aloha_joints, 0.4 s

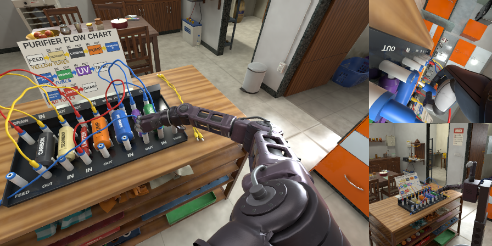R joints 34 55 -46 83 139 -31 -158, 589 -228 124, 92 17 -34, -16 99 4, 3, tips 14 27 90, 15 48 92, 6 38 53, -9 36 47, -18 35 43. Torso joints 745. Base. Head -41 46. Camera 112 -56 608, 53 -45 -72, -65 -76 0
[0.598, 0.965, -0.797, 1.444, 2.423, -0.539, -2.765, 0.03, 0.014, 0.027, 0.090, 0.015, 0.048, 0.092, 0.006, 0.038, 0.053, -0.009, 0.036, 0.047, -0.018, 0.035, 0.043, 0.745, 0.000, 0.000, 0.000, -0.712, 0.798]

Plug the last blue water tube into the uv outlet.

[0.553, 0.922, -0.737, 1.397, 2.455, -0.573, -2.810, 0.00, 0.017, 0.047, 0.078, 0.019, 0.028, 0.078, 0.006, 0.038, 0.052, -0.009, 0.036, 0.047, -0.018, 0.035, 0.043, 0.745, 0.000, 0.000, 0.000, -0.711, 0.798]
